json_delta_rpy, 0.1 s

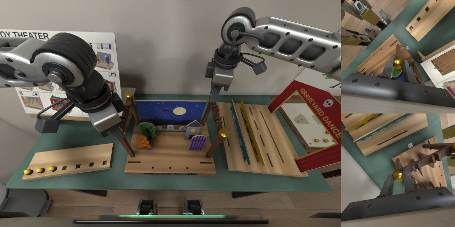R 438 -149 220, 0 0 -100, -97 26 0, 26. L 293 151 221, 0 -1 -100, 81 59 0, 26. Base. Head 0 52. Camera 115 0 530, 61 0 -79, 0 -100 0

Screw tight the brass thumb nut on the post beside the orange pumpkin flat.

{"right": {"rotation": {"roll": 0.0, "pitch": 0.0, "yaw": 3.2}, "grip": 0.15}, "left": {"rotation": {"roll": 0.0, "pitch": 0.0, "yaw": 3.2}, "grip": 0.15}}
